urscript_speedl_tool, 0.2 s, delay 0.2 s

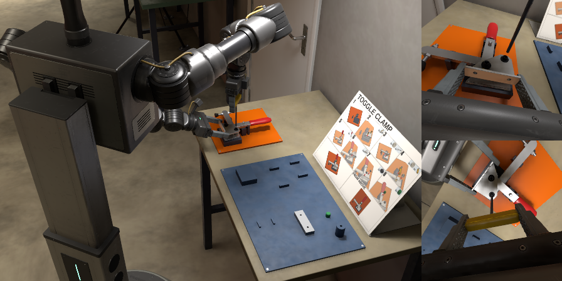R 75 1040 1545, 0 100 0, 37 0 93, 79. L 22 1163 1554, 88 40 25, 27 0 -96, 85. Camera 2086, -1 62 79, 100 2 0

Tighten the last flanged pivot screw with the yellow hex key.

speedl(in_tool([0.042, 0.025, 0.000, -0.01, 0.00, -0.28]), a=5) # right
rq_move(116) # right
speedl(in_tool([0.000, 0.000, 0.000, 0.00, 0.00, 0.00]), a=5) # left
rq_move(70) # left
